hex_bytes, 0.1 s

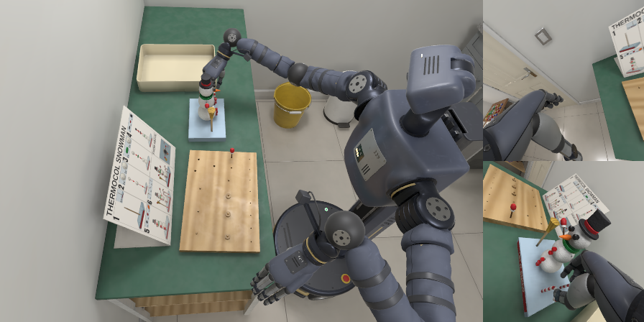R -44 960 991, -5 100 -3, -64 -6 -77, 13, tips 15 27 124, 15 66 126, 6 44 74, -10 40 66, -21 39 59. L 138 740 170, 0 100 0, 88 0 48, 96, tips 15 12 123, 21 -106 124, 4 -106 125, -13 -107 122, -28 -104 102. Base. Camera 1090, 6 84 54, 100 -7 0

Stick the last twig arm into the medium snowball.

7FE8057AC800800800DC1800800800800800800800800800800800800800800800800800800800800800000800800800800800800800800800800800800800800800800800800
